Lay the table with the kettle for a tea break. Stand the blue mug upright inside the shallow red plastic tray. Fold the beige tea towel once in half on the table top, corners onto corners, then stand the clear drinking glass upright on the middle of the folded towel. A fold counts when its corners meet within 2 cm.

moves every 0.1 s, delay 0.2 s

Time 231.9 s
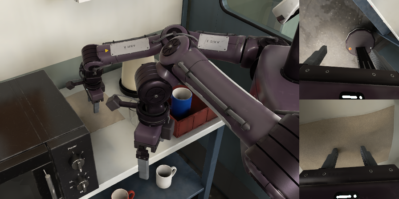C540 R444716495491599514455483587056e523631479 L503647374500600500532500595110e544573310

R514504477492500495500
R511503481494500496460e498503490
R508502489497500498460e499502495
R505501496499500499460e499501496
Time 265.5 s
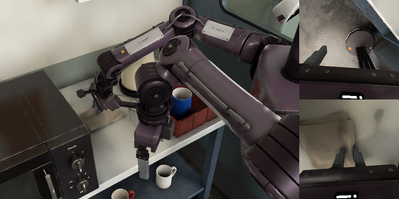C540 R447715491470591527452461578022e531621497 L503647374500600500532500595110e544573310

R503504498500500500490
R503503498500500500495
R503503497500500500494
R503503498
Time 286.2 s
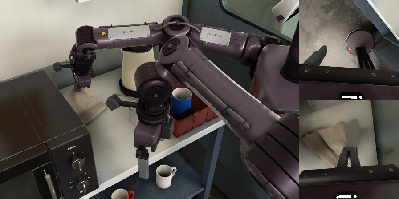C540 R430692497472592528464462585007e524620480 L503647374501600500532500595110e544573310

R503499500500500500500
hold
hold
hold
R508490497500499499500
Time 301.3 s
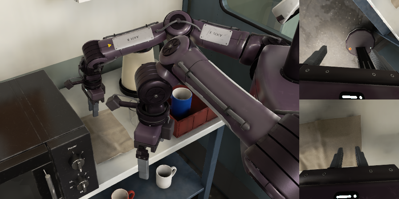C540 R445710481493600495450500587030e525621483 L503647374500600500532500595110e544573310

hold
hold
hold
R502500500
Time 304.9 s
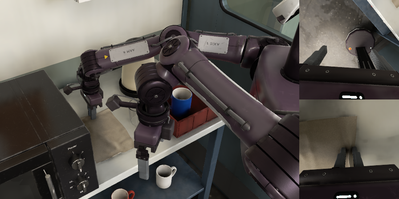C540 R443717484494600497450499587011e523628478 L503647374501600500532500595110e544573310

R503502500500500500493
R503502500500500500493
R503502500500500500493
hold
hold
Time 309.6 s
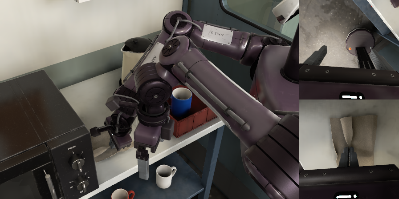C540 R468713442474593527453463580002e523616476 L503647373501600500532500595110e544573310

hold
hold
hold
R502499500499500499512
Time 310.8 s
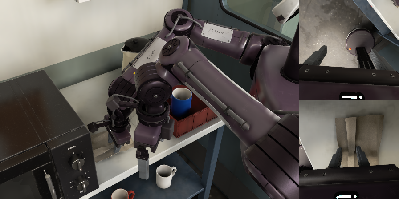C540 R469713440481597516451477584035e525616481 L503647374501600500532500595110e544573310

R501498502497500499500
R500496502495500497503
R500496503494500496500
R500496503494501496505
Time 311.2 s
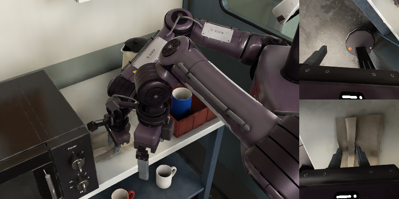C540 R469712440484598512451482585035e525616483 L503647373501600500532500595110e544573310

R500495502494501496500
R500496502495500496506
R499497503495500495500
R500498502494500495500
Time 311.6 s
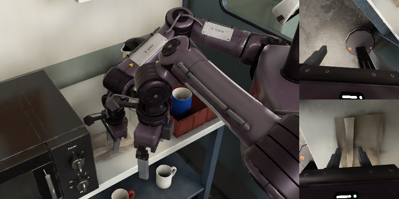C540 R468711441490599504450491586041e526617486 L503647374501600500532500595110e544573310

R500499502494501496500
R500499503494501496503
R500499503494500496500
R499499503495500496500
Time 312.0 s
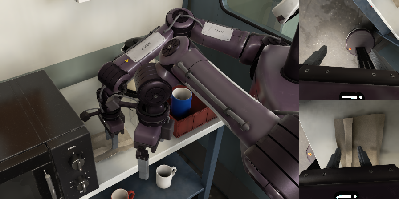C540 R468710442497600496451502587044e526618487 L503647373501600500532500595110e544573310

R499499503495501496500
R500499502495501497500
R501499502497500498500
hold
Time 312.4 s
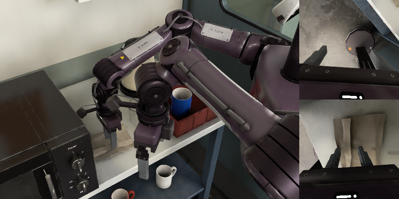C540 R467710443503599487452513587044e527619488 L503647373501600500532500595110e544573310

hold
hold
hold
R500497508506500503516
R499494514510498506540
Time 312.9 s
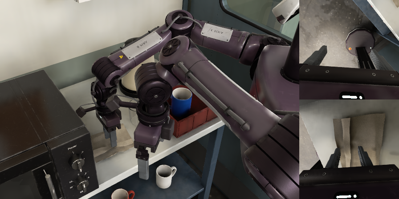C540 R467710443504599486452515586044e527620488 L503647373501600500532500595110e544573310

R500495510507482506540e500487495
R501498504502465504540e500487494
R501499501501455502540
R501499500501450502537
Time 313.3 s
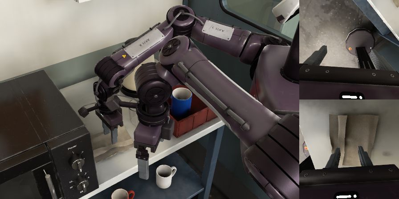C540 R466709447499600496435502576051e527616488 L503647374501600500532500595110e544573310

R501499500500448503500
R501499501500448503500e500487492
R501499501501450502500e500490492
R502500500501456502500
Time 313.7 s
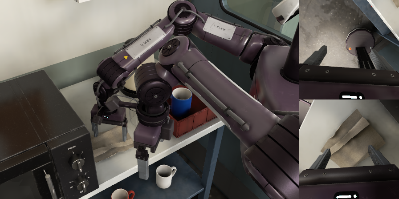C540 R466709447499600495400499510095e528611486 L502647373501600500532500595110e544573310

R502505502500474501500
R502508505500491501500e498508502
R502511504e497513503
R502511501e497513501
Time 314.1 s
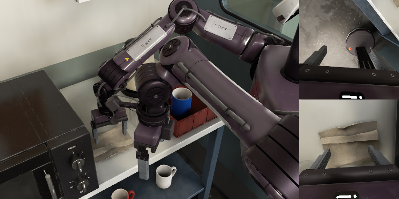C540 R466710448499600496409497458095e528608484 L503647373501600500532500595110e544573310

R502509500e497512500
R502506499e497510499
R503504497
R503501495
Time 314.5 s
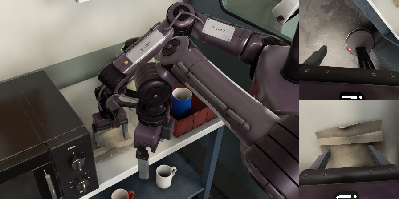C540 R466715448499600496409497458095e527612485 L503647374501600500532500595110e544573310

R503499495
R504498495
R504497495
R503495496
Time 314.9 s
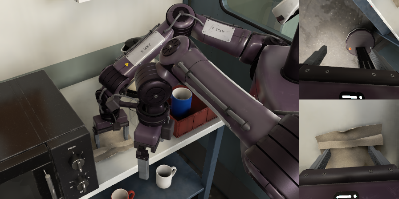C540 R467715446499600496409497458095e527613485 L503647373501600500532500595110e544573310

R503495496
R504495495
R504497494
R504498494
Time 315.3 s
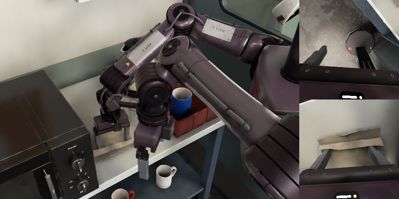C540 R468714444498600496409497458095e527613485 L503647374501600500532500595110e544573310

R505500493500500499500
R506502491
R506504491502500500500
R505504493504500501500
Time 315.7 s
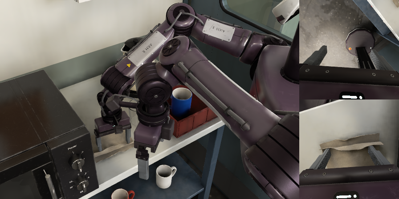C540 R470714441499600496409498458095e526612484 L503647374501600500532500595110e544573310

R504504495
R503504497501500499500
R502503498
hold
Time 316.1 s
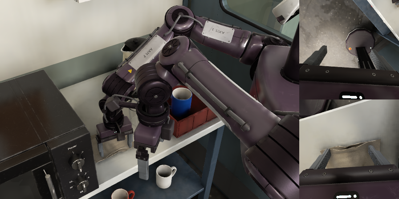C540 R471716438499600500409499458095e525613481 L503647373501600500532500595110e544573310

R502495501
R502488501
R501481502
R499477505501500500500
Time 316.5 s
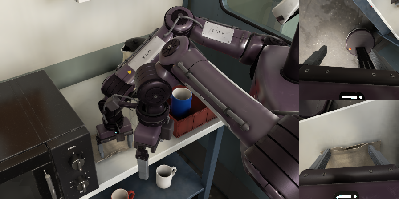C540 R471715437500600500409500458095e525613480 L502648373501600500532500595110e544573310

R497477509
R496480511
R498488508
hold
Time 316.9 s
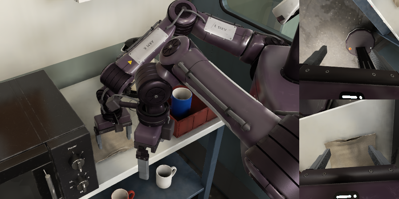C540 R470705440500600501409500458095e526609481 L503647373501600500532500595110e544573310

hold
R501500500
R502499501500501500500
R505496506499504500500
R508493512499508500503
R511490518500513500500
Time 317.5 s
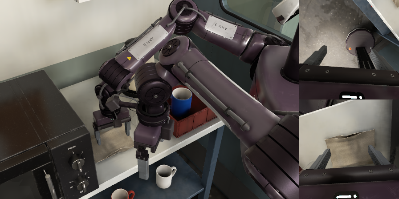C540 R470704441500600501409500459095e527607482 L503647373501600500532500595110e544573310

R515487522500516500506e511493520
R516485524500517500500
R516485525500517500507
R515486524500517500500
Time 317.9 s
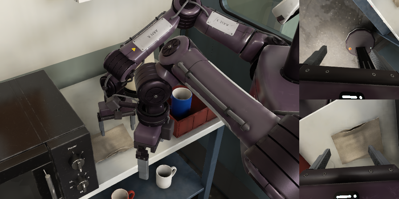C540 R474700448500600500403500476096e531605490 L503647374501600500532500595110e544573310

R515486524500518500500
R516486524500518499500e516493517
R516485524500517499505e518486513
R516485523500517500500e518490514
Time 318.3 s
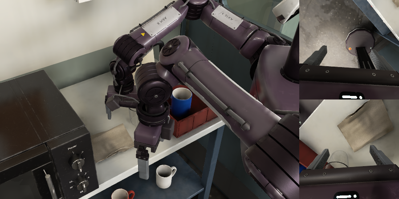C540 R480693459499600500400499503103e539603501 L503647374501600500532500595110e544573310

R516486523500517500500e518496516
R515490523500517499500e516499515
R513496521500516499500e514499512
R510504515500511500500e509501508
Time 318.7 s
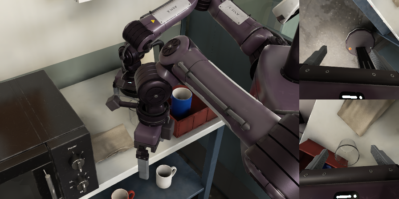C540 R488686471500600500406500533108e550599511 L503647374501600500532500595110e544573310

R506510508500506500500e503504504
R503508503
hold
hold
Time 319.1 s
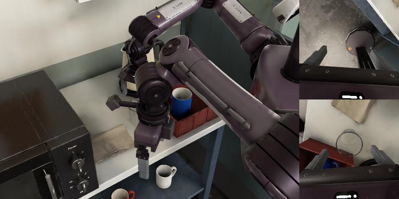C540 R491688477500600499411500546108e553599513 L503647374501600500532500595110e544573310

hold
hold
hold
R501500499
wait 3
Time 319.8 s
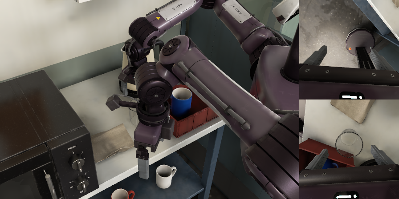C540 R491689477500600500411500546108e553600514 L503647374501600500532500595110e544573310

R501510500
R501522500
R501531500
R501534500
R501529500
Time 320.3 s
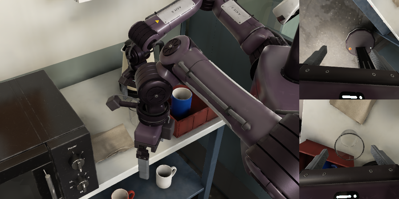C540 R491696477500600500411500546108e551604514 L503647374500600500532500595110e544573310

R501520500
R502510499
hold
hold
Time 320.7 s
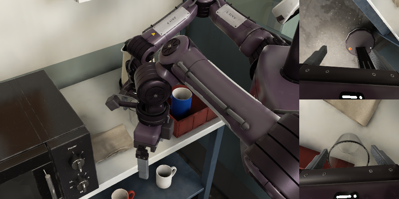C540 R491708477500600500411501546108e549608514 L503647374501600500532500595110e544573310

R501499500500500500460
R501499500500500500460
R501499500500500500460
hold
hold
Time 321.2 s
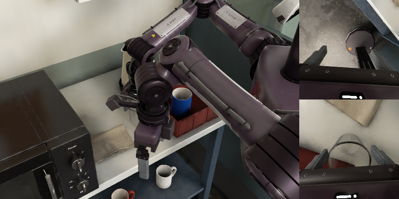C540 R491708477500600500411500546108e549608514 L503647374500600500532500595110e544573310

R501500499501500500460
R501500499501500500460
R501500499500500500490
R501500500500500500490
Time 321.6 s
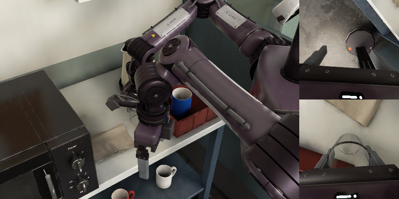C540 R491708477500600500411500546078e548608514 L503647374501600500532500595110e544573310

R501500500500500500490
hold
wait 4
R499489497e498491495
R495479493500500501500e497487492
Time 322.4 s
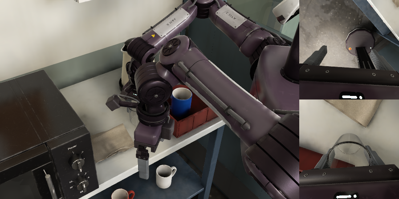C540 R491708477500600500411500546078e548608514 L503647374501600500532500595110e544573310

R484475483
R475478472
R469486466
R467494464
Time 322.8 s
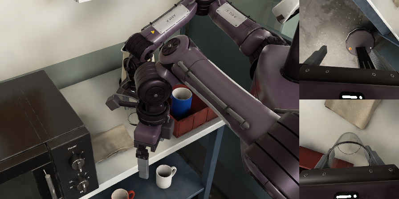C540 R488701474500600500411500546078e547604511 L503647374500600500532500595110e544573310

R467499464
R469502465
R476511472
R483518481
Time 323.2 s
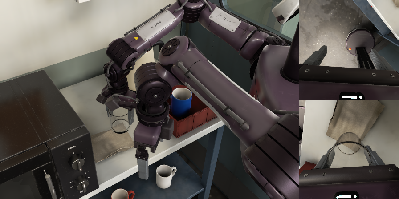C540 R471698456500600500411500546078e531606490 L502648374501600500532500595110e544573310

R492519492
R499515499e495507492
R502508502
R502501501
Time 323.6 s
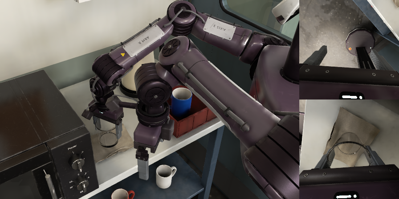C540 R464705448500600500411500546078e527611483 L502647373501600500532500595110e544573310

hold
hold
hold
R502500501500500500532
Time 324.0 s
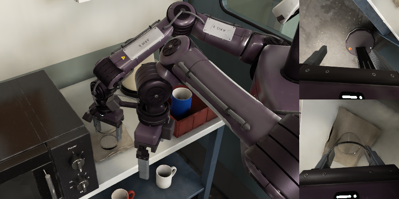C540 R464707449499600500411500546078e526611483 L503647374500600500532500595110e544573310

hold
hold
hold
hold
hold
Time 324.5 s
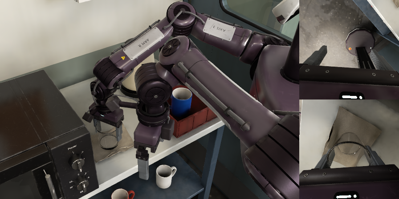C540 R464707449500600500411500546091e526611483 L503647373501600500532500595110e544573310

hold
hold
R501497500
R501487500
R501475500
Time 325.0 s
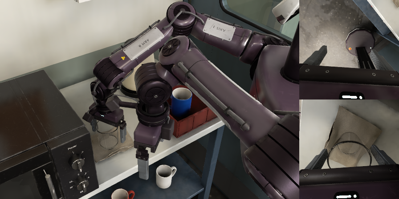C540 R464708449500600500411500546110e526611483 L503647374501600500532500595110e544573310

R502462500
R504454498
R510456487
R517464476e507474487
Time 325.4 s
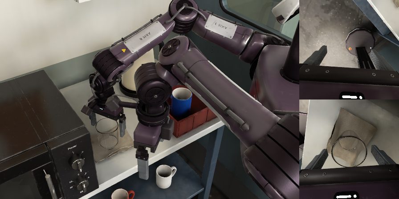C540 R464697449499600500411500546110e528606483 L502647374501600500532500595110e544573310

R523474468e507475485
R524482465e506480485
R520489472e503487486
R514493482
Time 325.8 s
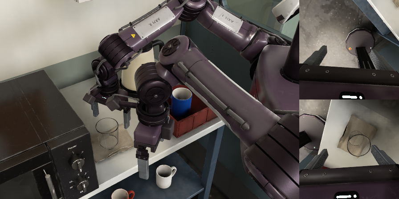C540 R471681439499600500411499546110e532595480 L503647374501600500532500595110e544573310

R507496491
R502498499500500500500
hold
hold
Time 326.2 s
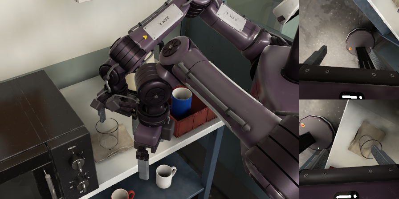C540 R477678430499600500411500546110e534590477 L503647373501600500532500595110e544573310

hold
hold
R502499501
hold
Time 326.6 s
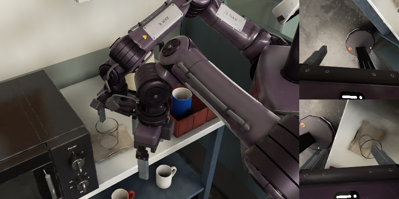C540 R477678430500600500411500546110e534590477 L503647373501600500532500595110e544573310

hold
hold
hold
hold
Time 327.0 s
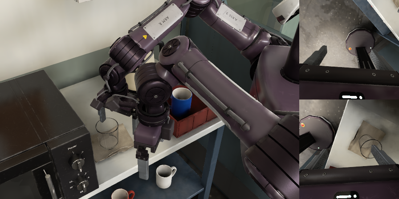C540 R477677430500600500411500546110e534590477 L503647373501600500532500595110e544573310

hold
hold
